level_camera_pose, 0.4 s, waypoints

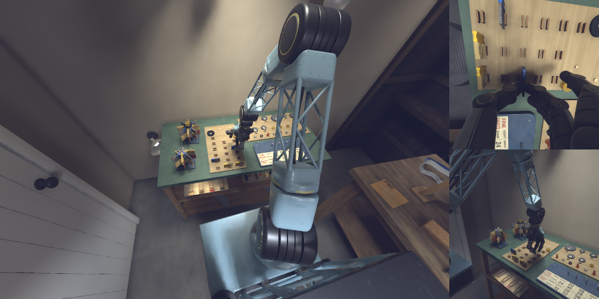R 86 808 673, -13 99 7, -17 -9 98, 0, tips 0 -14 176, 30 79 178, 0 9 177, -30 19 178. Camera 903, 0 79 62, 100 0 0
R522702418487599507483491598000t500500500i500500500m500500500r500500500

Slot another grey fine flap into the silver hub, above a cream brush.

R492677414485599503453491588000t500507498m500488495
